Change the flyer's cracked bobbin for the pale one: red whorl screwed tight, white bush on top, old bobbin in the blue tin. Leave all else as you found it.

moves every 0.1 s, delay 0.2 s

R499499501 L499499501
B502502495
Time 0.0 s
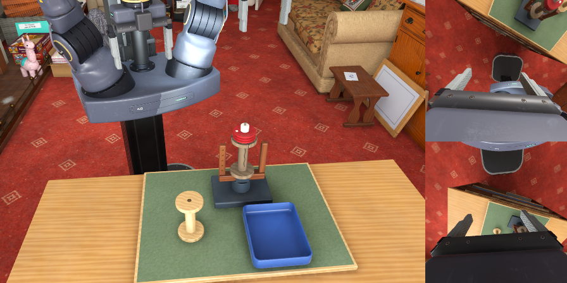C537 R461587444500600500589500545110e391513476 L532575472500600500411500455110e521514549

B507506482
B515511465
B521515450
B526518439
B528520433
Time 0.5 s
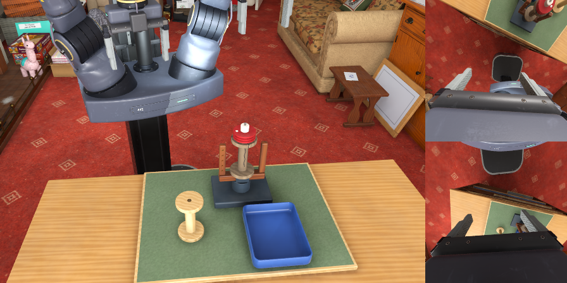C537 R458586440500600500593500537110e392513478 L532575461500600500407500463110e528514539

B528520434
B524518442
B520515451
B514510466
B507505483
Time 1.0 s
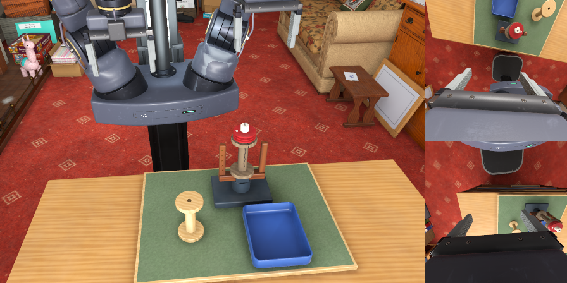C537 R451587429500600500599500515110e394513482 L528575434500600500401500485110e541514511

hold
hold
hold
hold
R510502498500500500460 L510500502500504500466
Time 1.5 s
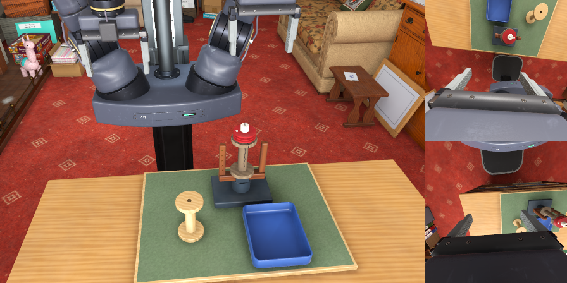C537 R449586429500600500599500512110e395513483 L526575431500600500401500488110e542514507

R522504496500500500460 L522499505500508500500
R535506493500500500460 L535499507500512500500
R542508490 L542499507500515500500
R546509489499499500460 L546499507500516500500
R547509489499499500460 L547499508500517500500
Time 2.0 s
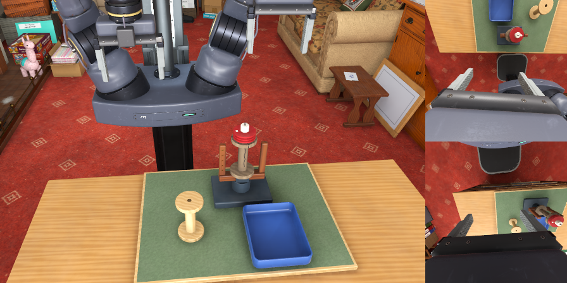C537 R463589425500600500599500512093e404514473 L540575432500600500400500505089e543514510

R549509489500500499461 L548499509500517499500
R549510488500500499500 L549499509500517499500
R547510488 L546500508500517500500
R547510489 L542500507500516500500
R547509489 L532499505499512499500
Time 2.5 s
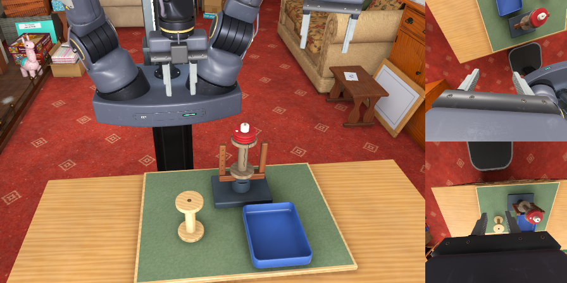C537 R489595418500600500599500513040e424520459 L566575436499600501406499535076e544514511

R547509489 L521499504499508499500
R545509489 L510499503500504499500
R541508490
R532506492
R521504495 L498499501500500500500
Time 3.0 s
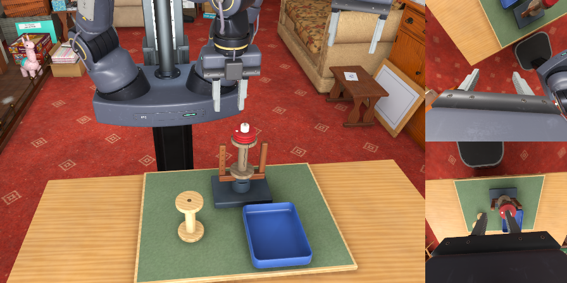C537 R513600411500600500599500513040e447533451 L576575437500600500412500547076e544514509

R510502498
hold
hold
hold
hold
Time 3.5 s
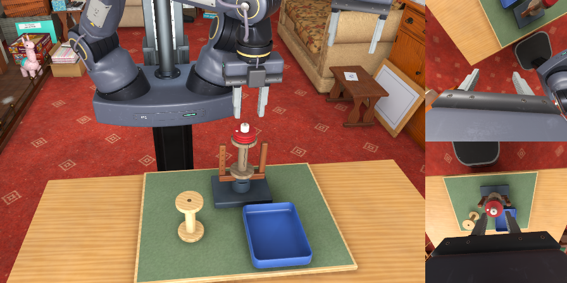C537 R519601410500600500599500513040e452537450 L576575437500600500412500547076e544514509

hold
R498498502 L498498502
R497498502
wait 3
R497508500500499500500
R495518498
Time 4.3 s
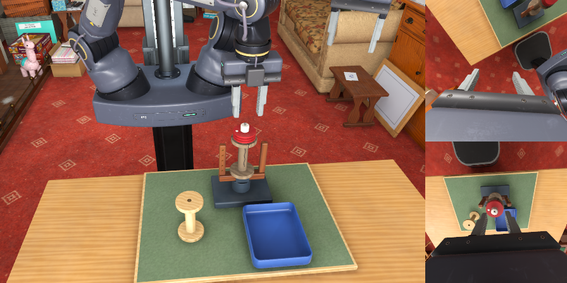C537 R519601410500600500599500513040e452537450 L576575437500600500412500547076e544514509

R495522498
R497518500
R499511501
R499503501
hold
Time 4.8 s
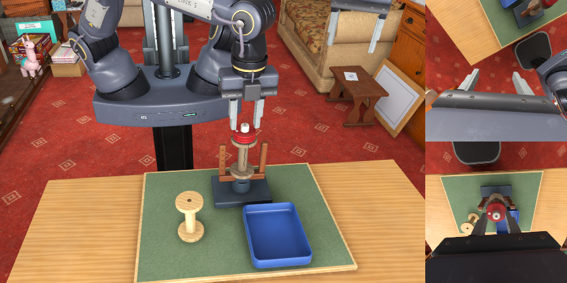C537 R518610409500600500599500514040e451538449 L576575437500600500412500547076e544514509

R498499501500500500460
hold
R499499501
hold
hold
hold
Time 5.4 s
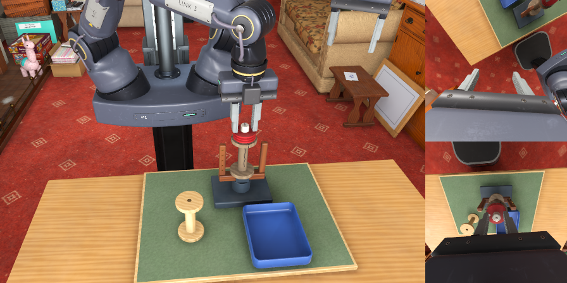C537 R518610409500600500599500514018e451538449 L576575437500600500412500547076e544514509

R499497501
R499489501
R498479501500501500500
R495474501500504500500 L498499501
R489475500500508500500
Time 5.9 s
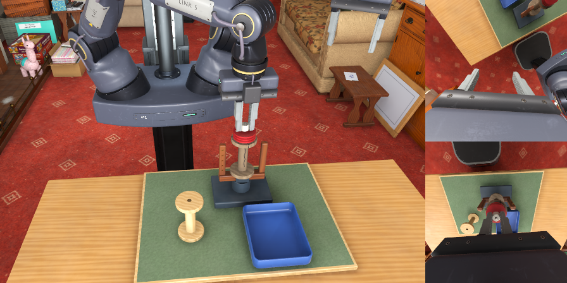C537 R518607409500600500599500513017e451537449 L576575437500600500412500547076e544514509

R476487500500511500500
R464500499500513500500
R454507498500515500500
R450510498500516500500
R448512499500516500500e463485505
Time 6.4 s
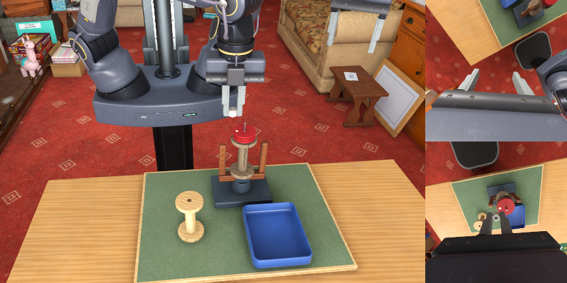C537 R506601409500600500600500495017e440529452 L576575437500600500412500547076e544514509

R448514498500517500500e464487505
R454519498500518500500
R461525499500518500500
R470534500500518500500
R479541500500518500500
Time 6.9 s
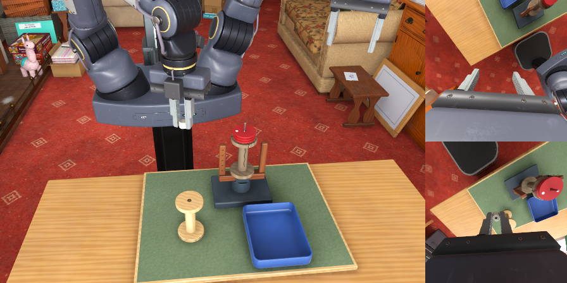C537 R481609408500600500593500464017e424523455 L576575437500600500412500547076e544514509

R489547500500518500500
R495550500500517500500
R498552500499516500500
R499550501499516500500
R499543502500514500500
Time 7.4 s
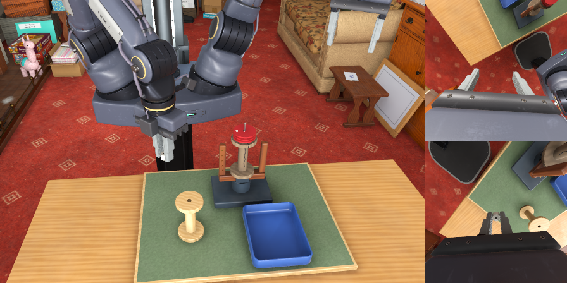C537 R473634407500600501577500436017e429528449 L576575437500600500412500547076e544514509

R499536501500511500500
R499524500499507500500
R500516501
R500512501
R499511501
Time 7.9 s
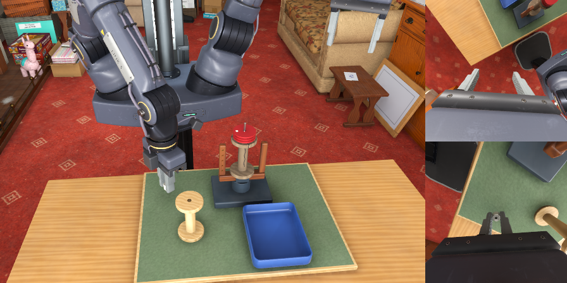C537 R473654407500600500562500421017e438536443 L576575437500600500412500547076e544514509

R498506500
R499502501
hold
hold
hold
R499500500500500499517
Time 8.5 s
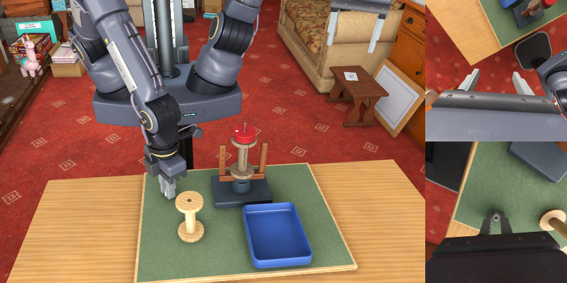C537 R473657407500600500562500422017e439537442 L576575437500600500412500547076e544514509

R499498500
R499488500500501500500
R499476501500502500500
R499464501500508500500e487482513
R499456501500514500500
R499450500500517500500
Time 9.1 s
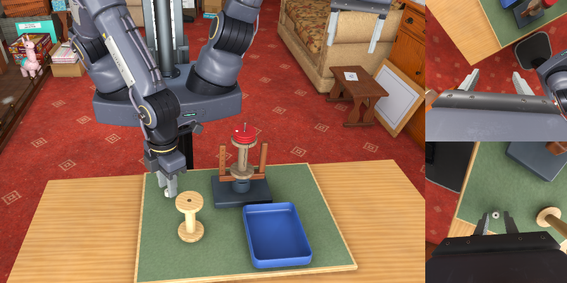C537 R473651407500600500560500420034e435532446 L576575437500600500412500547076e544514509

R499447501500519500500 L499499501
R500446501500519500500
R501448501501518500500
R505452501501519500500
R510457501500519500532
